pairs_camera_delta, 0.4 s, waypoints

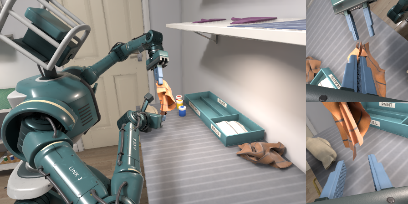R 20 62 796, 45 -1 89, 89 13 -44, 38. L 27 -83 826, 10 97 -23, -52 25 82, 3. Base. Camera 498, -7 -92 -39

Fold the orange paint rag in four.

R: position x=+9 y=-2 z=+21 | L: position x=+0 y=+0 z=+0 grip=+2 | base forward=+0 left=+0 turn_left=+0.0
